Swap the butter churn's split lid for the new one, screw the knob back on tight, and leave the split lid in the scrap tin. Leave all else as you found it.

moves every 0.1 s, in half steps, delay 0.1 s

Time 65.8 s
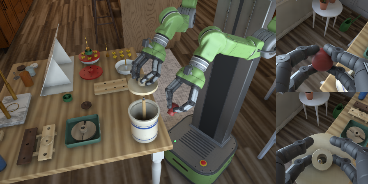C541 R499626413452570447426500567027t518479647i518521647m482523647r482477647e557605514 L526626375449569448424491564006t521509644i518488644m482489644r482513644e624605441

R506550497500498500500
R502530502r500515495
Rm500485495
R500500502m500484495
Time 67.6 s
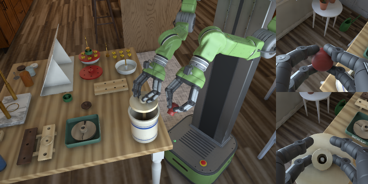C541 R499645411453570447425500566027t518479647i518521647m482523647r482477647e558612515 L526626375449569448424491564006t521509644i518488644m482489644r482513644e624605441

R500538500
R500522502m500481493
R503510504r500519493
Rm500480493r500520493
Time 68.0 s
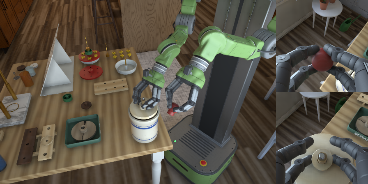C541 R499655411453570447425500566027t518479647i518521647m482523647r482477647e558615515 L526626375449569448424491564006t521509644i518488644m482489644r482513644e624605441

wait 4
Rr500521493
Rm500479493
hold
Rr500521492
Rm500479492r500522492
hold
Rm500478492
R500502502
R500510502
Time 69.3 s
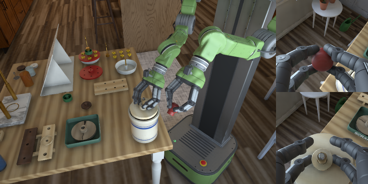C541 R499655411453570446425500566027t518479647i518521647m482523647r482477647e558615515 L526626375449569448424491564006t521509644i518488644m482489644r482513644e624605441

R502516502r500523492
R502514500
R502510500
R502506502m500477492r500523491
